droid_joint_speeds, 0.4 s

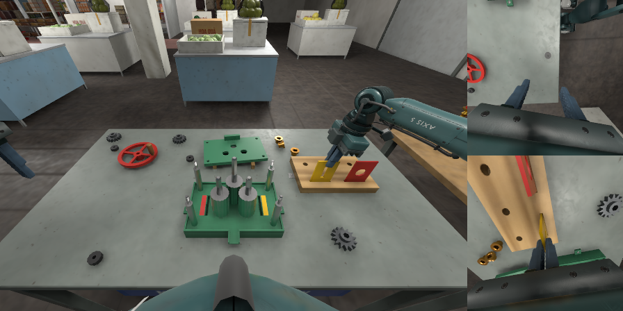R joints 81 52 -80 82 -88 87 -61, 525 -303 919, 0 16 -99, -100 0 0, 5. L joints 100 88 -71 124 107 -114 114, 300 381 1077, -1 1 -100, -96 27 1, 60. Torso joints 372. Base. Head 0 41. Camera 113 0 1308, 75 0 -66, 0 -100 0

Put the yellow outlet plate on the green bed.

[0.07, 0.00, 0.03, 0.01, 0.03, 0.09, 0.02, 1.00, 0.00, 0.00, 0.00, 0.00, 0.00, 0.00, 0.00, 0.45, 0.000, 0.000, 0.000, 0.000, 0.00, 0.00]
